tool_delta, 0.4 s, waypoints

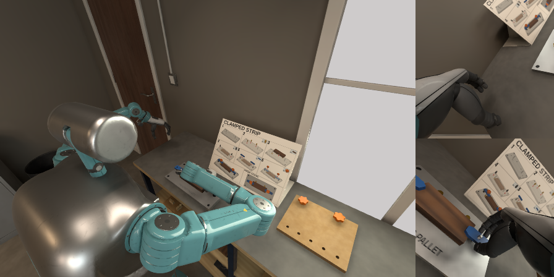R -45 704 610, 0 100 0, 66 0 75, 22, tips 15 27 124, 24 65 125, 7 65 125. L -331 610 960, 0 100 0, -88 -1 -47, 69, tips 15 -5 125, 24 -88 126, 7 -88 126. Base. Camera 760, -4 56 82, 100 7 0

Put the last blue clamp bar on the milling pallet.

R500500501500500500508t500496500i500504500m500504500 L500500500500500500499t500500500i500500500m500500500
